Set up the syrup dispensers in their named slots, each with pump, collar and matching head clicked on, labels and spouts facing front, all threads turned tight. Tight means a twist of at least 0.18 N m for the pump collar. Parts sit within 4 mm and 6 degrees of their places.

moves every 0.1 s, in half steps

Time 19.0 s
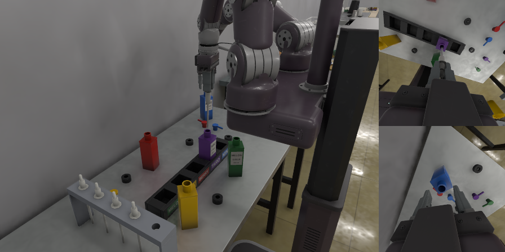C527 R521623605500600500599500510056e549523559 L515585493499600502541499591014e527473450

L501514494
L501528494
L499542496
L499560498
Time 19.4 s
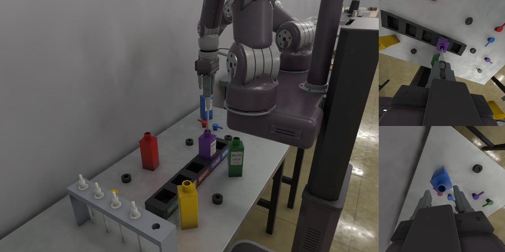C527 R521623605500600500599500510056e549523559 L514591493499600501541499591014e525476454

R501498497 L501574497
L501578497
L501576497
L501566497
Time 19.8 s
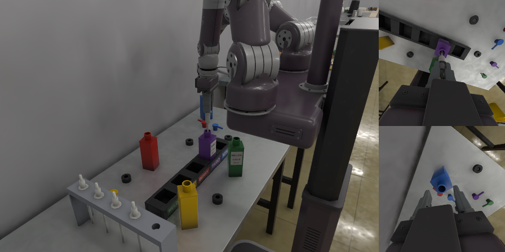C527 R520624605500600500599500510056e549523559 L514608493499600501541499591014e523486464

L501556497
L501546497
R501500497 L502540496
R501510497 L502534499
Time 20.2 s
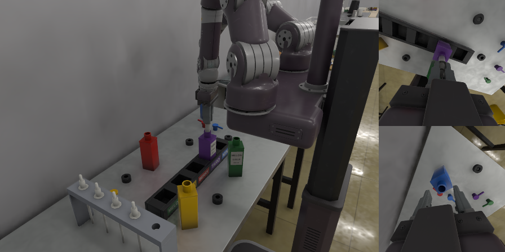C527 R520624605500600500599500510056e549523559 L514619493499600501541499591014e521495471

R499524496 L501530497
R499532496 L499526498
R501534497 L501520497
R501528497 L501514497
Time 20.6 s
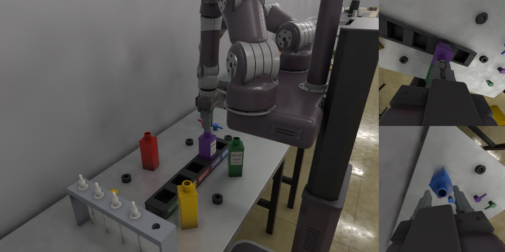C527 R520630605500600500599500510056e549528560 L514625493499600501541499591014e520500474

R501518497 L501508497
R502510496 L501504497
hold
hold
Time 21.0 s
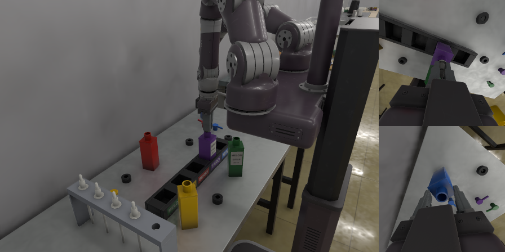C527 R520633605500600500599500510056e549531560 L514627493499600502541499591014e520501474

R501498497500500500460
R501498497500500500460
R501498497500500500461
hold
hold
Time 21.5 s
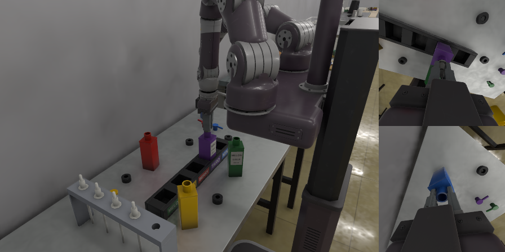C527 R520633605500600500599500510027e549531560 L514626493499600502541499591014e520501474

hold
L501498497500500500540
L501498497500500500540
L501500497500500500524
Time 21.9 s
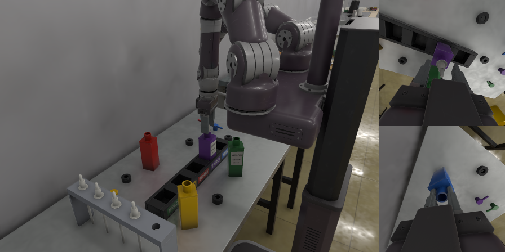C527 R520633605500600500599500510027e549531560 L514626493499600501541499591054e520501474

hold
R499486496 L501488497
R500466493 L501468497
R502448482500496500500 L497452495
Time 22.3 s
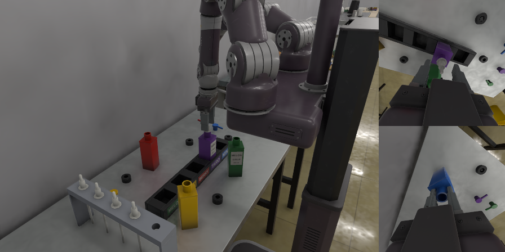C527 R520629605500600500599500510027e549528560 L514622493499600501541499591056e520499473

R504440463500492500500e500470493 L489444495500496500500e497454478
R504442439500490500500 L475444495500492500500
R506450416502488499500 L454454497500488500500
R507460401500486500500 L433466498500484500500
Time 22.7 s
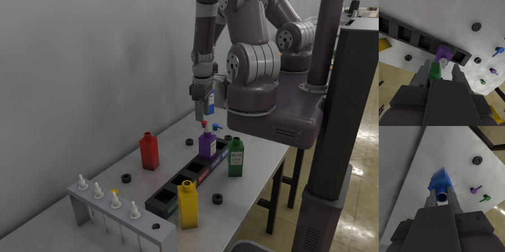C527 R521619591500600501598500519027e550514552 L507612493499600502535499594056e518490467

R506470392499484498500 L412476500500480500500
R508476388499482498500 L402484499500476500500
R508480388497480499500 L395492499500474500500
R508482388497478499500 L397500498498474501500
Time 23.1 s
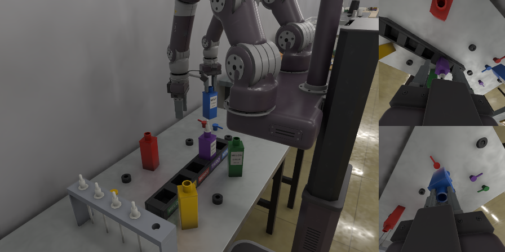C527 R523615568499600501595500532027e550501540 L486609493500600501518498598056e507490463

R510482387497478499500 L395504499499474503500
R510482387499480498500 L395508499499474503500
R510482387499480498500 L398514500501474502500
R508484388497480499500 L407526498501476502500
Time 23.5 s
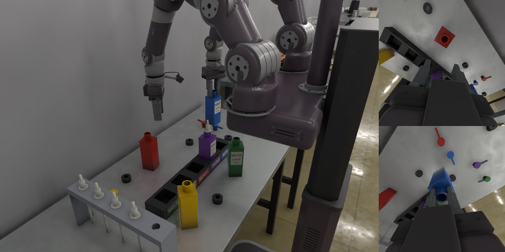C527 R525611545500600501589500546027e549493527 L465612493500600501500499600056e494496462

R508486388497480499500 L424536499499482503500
R510488387498482501500 L447544500499488503500
R510492387498484501500 L471548500501492502500
R509502397499486498500 L487542499501494502500
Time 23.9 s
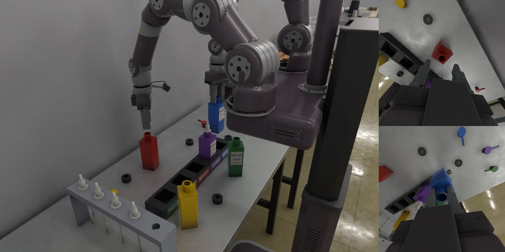C527 R527610522500600501583500556027e549488513 L455621493500600501491499600056e486506463

R507512418499490498500 L497530499
R504520446497494499500 L500518500
R504522473498496501500
R502520492
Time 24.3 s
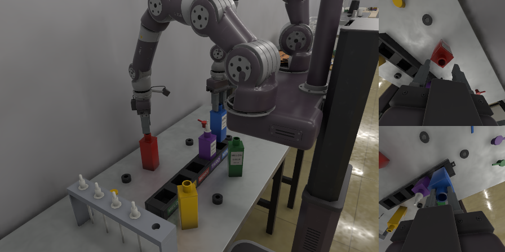C527 R527614512500600500580500560027e546490507 L454624493500600501491499600056e485510464

R502512499
R502506499
hold
R501500497
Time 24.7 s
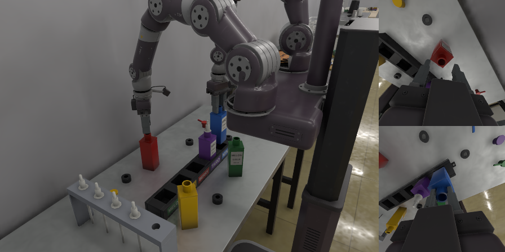C527 R527616512500600500580500560027e544491507 L454624493499600501491499600056e485510464

hold
hold
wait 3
R503498501 L504498499
hold
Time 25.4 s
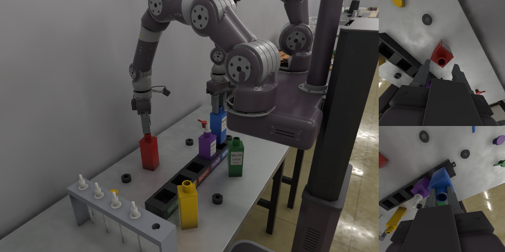C527 R527616512500600500580500560027e544491507 L454624493499600501491499600056e485510464

hold
hold
R505504497
R504510495
R504516495
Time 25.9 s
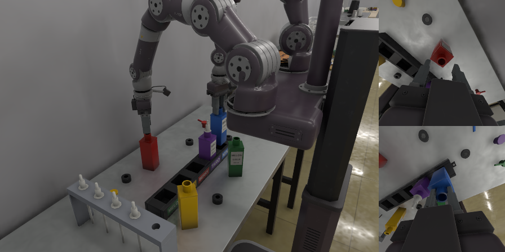C527 R528617512500600500580500560027e544492507 L454624493499600501491499600056e485510464

R502518496
R501516497
R502512499
R502510499
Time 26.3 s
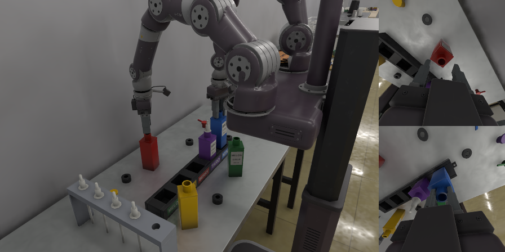C527 R528621512500600500580500560027e541496508 L454624493499600501491499600056e485510464

R502510499
R502510499
R502508499
R502504499
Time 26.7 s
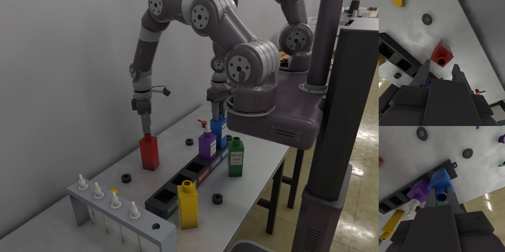C527 R527624512500600500580500560027e540498508 L454624493499600501491499600056e485510464

hold
hold
R502510499e504514499 L502512499e498502501
R502524499 L502526499
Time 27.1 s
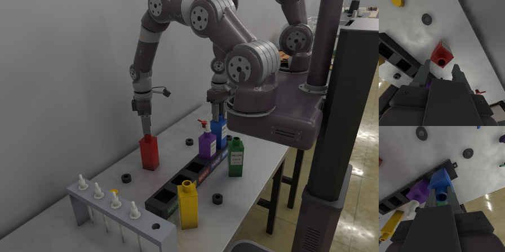C527 R528626512500600500580500560027e540499508 L455626493500600501491499600056e484510465

R502532499e503534501 L502536499e493518507
R502532499 L498534501
R502524499e503528501 L502528499e492518506
R503516498 L502518499
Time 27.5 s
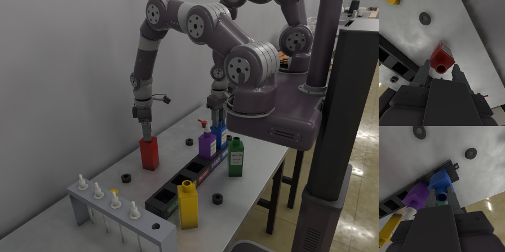C527 R527632512500600500580500560027e540506508 L454632493500600501491499600056e482516467

R503508498 L503510498
L502504499
R500500500
hold
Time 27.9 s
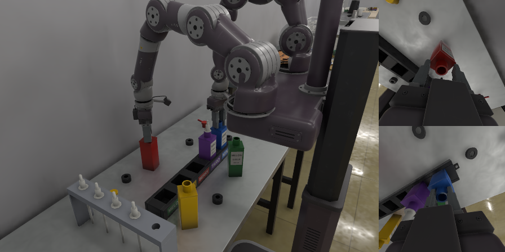C527 R527633512500600500580500560027e540507508 L454634493499600501491499600056e482517467

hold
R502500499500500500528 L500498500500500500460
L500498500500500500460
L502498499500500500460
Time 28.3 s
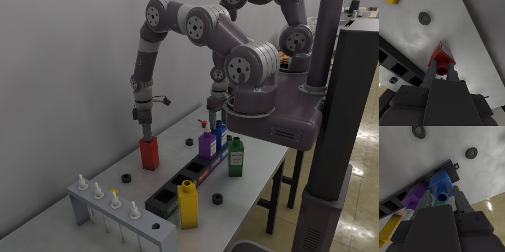C527 R527633512500600500580500560055e539507508 L454634493500600501491499600028e482517467

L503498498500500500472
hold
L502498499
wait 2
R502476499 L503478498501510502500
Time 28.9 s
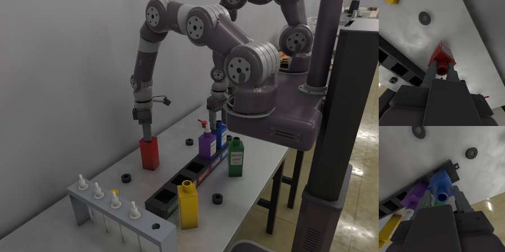C527 R527633512500600500580500560055e539507508 L454634493500600501491499600028e482517467

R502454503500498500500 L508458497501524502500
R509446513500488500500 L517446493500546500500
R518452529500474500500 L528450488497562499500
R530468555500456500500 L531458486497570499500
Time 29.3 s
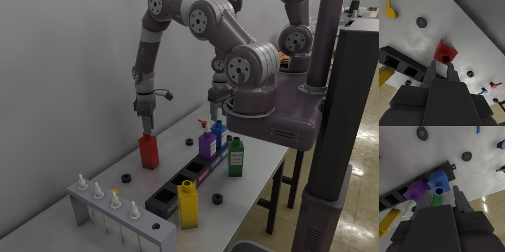C527 R529623515500600500574500567055e545499509 L457625492499600501521499598021e485508465

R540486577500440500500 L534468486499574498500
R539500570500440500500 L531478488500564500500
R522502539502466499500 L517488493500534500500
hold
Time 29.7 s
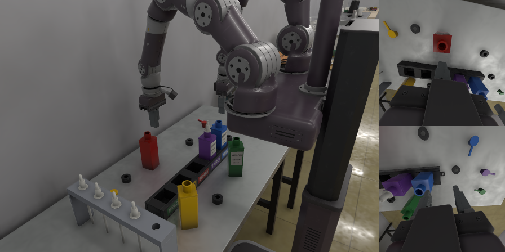C527 R535622527500600500546501589055e550497518 L463620490499600501559500581000e489502464

hold
R499500498500498500500 L499498498500498500540
R489506512500494500500 L492492503500488500540
R477516530500488500500 L484488509500478500540
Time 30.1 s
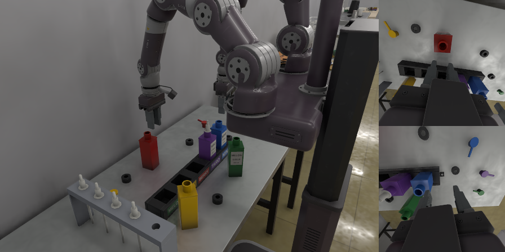C527 R535622527500600500545500589055e549498519 L462620490499600501558500581028e488502464

R462526543500476500500 L479486512500470500516
R451532548500468500500 L481488511500466500500
R447532543501464502500 L481492508500466500500
R448532533501462502500 L483496507500466500500
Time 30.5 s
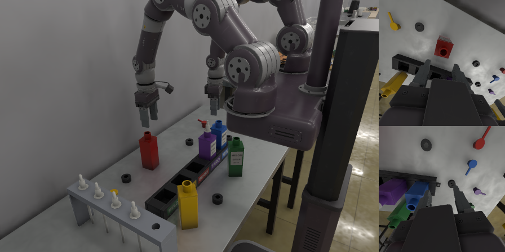C527 R525629538500600499524500597055e544506525 L457617493499600501536499593056e487503463

R447530522501462502500 L486504507500466500500
R445530511501464502500 L489514505500468500500
R445532501501464502500 L494524502501474502500
R444534492501462502500 L497528499501480502500
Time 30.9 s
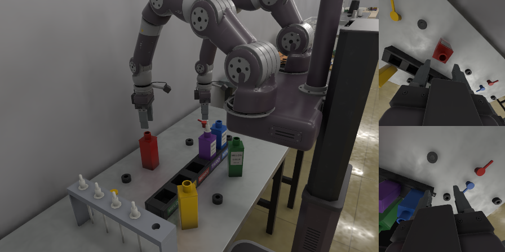C527 R514635541500600500501500600055e537515527 L455619494500600501516500599056e486507464

R445536484501462502500 L500524500500488500500
R448540480501464502500 L502516499
R450550476501464502500
R454558476501466502500
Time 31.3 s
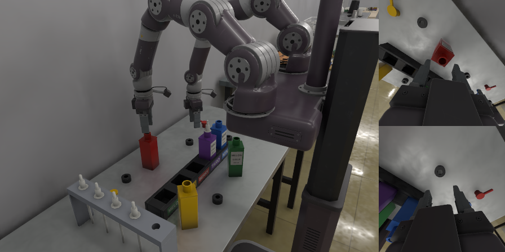C527 R501645538500600500470500595055e529526524 L455624494499600500508500600056e485510466

R469558483501472502500
R485554489499482503500
R495538496499490503500
R501522497
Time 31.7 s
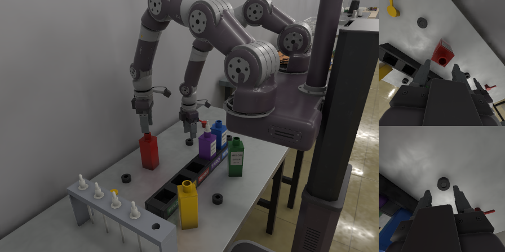C527 R497657535500600500456500590055e525537523 L455624494499600501508500600056e485510465

R502508499
hold
hold
L500512500
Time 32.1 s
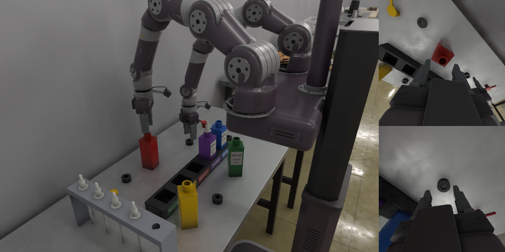C527 R497658535500600500456500590055e525538523 L455624494499600501508500600056e485510465

L498526501
L497536499503500501500
L497536499
L502530499
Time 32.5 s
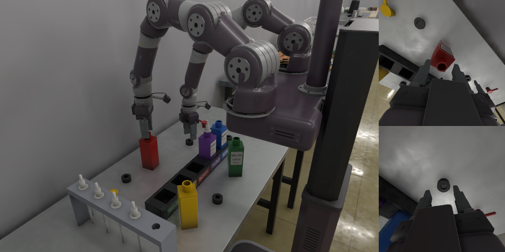C527 R496658535500600500456500590055e525538523 L454631494499600502508499600056e483515467

L502520499
L502510499
hold
L502500499
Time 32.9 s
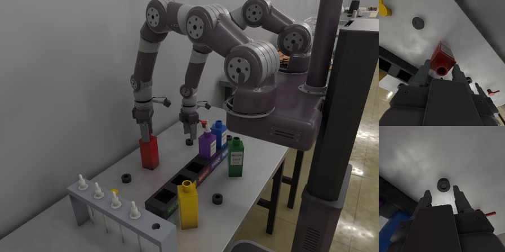C527 R497658535500600500456500590055e525538523 L454634494499600502508498600056e482518467

L502498499500500500460
L502498499500500500460
L502498499500500500460
hold
L502498499500500500460
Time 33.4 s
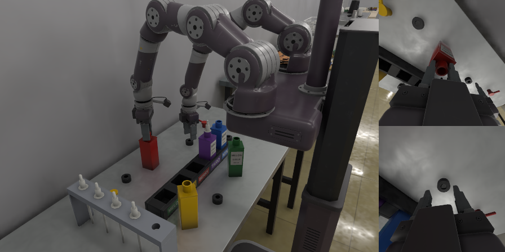C527 R497658535500600500456500590055e525538523 L454634494499600502508498600028e482518467

L502498499500500500490
L502498499500500500490
L502498499500500500490
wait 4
L505478497500510500500
L508458497500522500500
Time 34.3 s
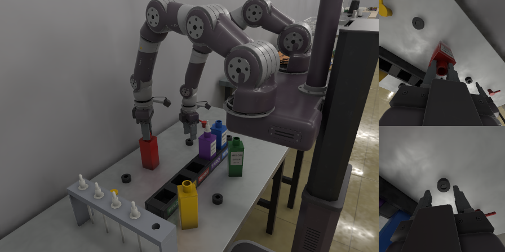C527 R496658535500600500456500590055e525538523 L454633494500600501511499599028e482517467

L517448493500542500500
L527450486498562501500
L533456485498570501500
L536464485500572500500
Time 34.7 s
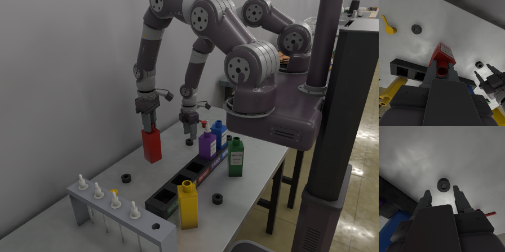C527 R497658535500600500456500590055e525538523 L458623492499600501549499587028e487507465

L538472484500572500500
L536476482500572500500
L536480482497572499500
L535484483497572499500
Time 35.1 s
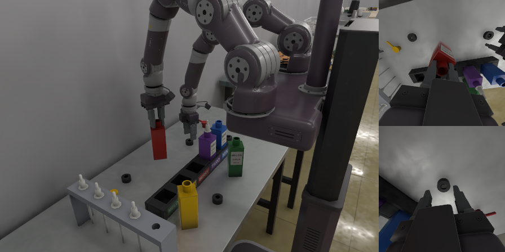C527 R497658535500600500456500590055e525538523 L466618489499600501587500550028e491500463

L536484485500572500500
L536484485500572500500
L535486483500570500500
L535488483498572501500
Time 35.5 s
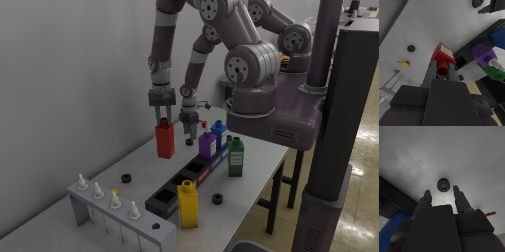C527 R497658535500600500456500590055e525538523 L472616487499600501600501506028e495495462

L535488483498572501500
L536488482499572498500
L536488482499572498500
L536490482500572500500
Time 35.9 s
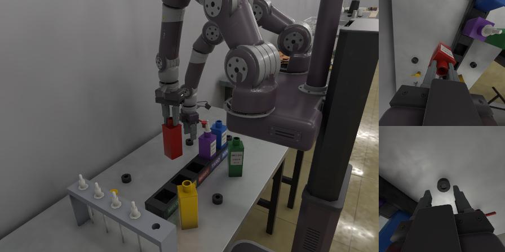C527 R497658535500600500456500590055e525538523 L480613483499600501586501449028e499492460

L539490483500572500500
L539490483500572500500
L539490483500572500500
L542492481500572500500
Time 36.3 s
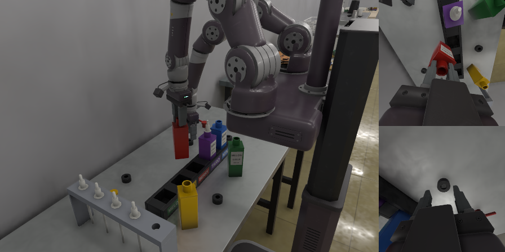C527 R497658535500600500456500590055e525538523 L488612479499600501548502412028e504488459

L546494478498572501500
L546496478498572501500
L546506478499566498500
L542514481499558498500
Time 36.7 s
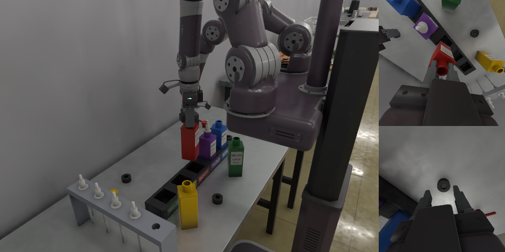C527 R497658535500600500456500590055e525538523 L498612475499600501498501400028e508487459

L527520486500538500500
L513518494500518500500
L503514498
L502508499
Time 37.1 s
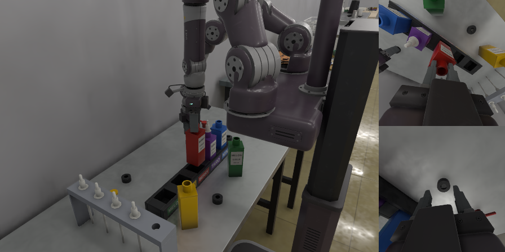C527 R497658535500600500456500590055e525538523 L501616474499600501480500402028e509489462

hold
L502500499
hold
hold
hold
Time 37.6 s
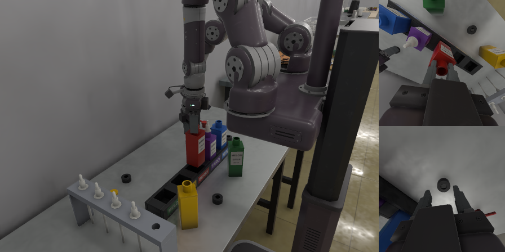C527 R497658535500600500456500590055e525538523 L501617474499600501480501402028e508490462

L499504498
L498510497500498500500
L498516497
L499518498
